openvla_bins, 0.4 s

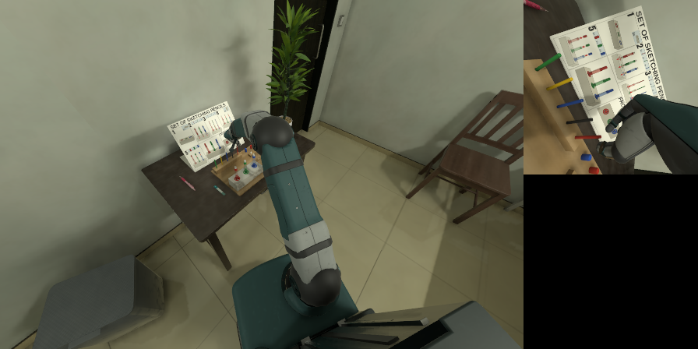R -141 -169 960, 24 33 91, -77 -50 39, 10, tips 15 29 124, 15 65 126, 6 44 75. Base. Camera 728, 0 -66 -75

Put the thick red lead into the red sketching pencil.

128 136 137 128 128 128 28 128 128 128 128 128 128 128 128 128 128 128 128
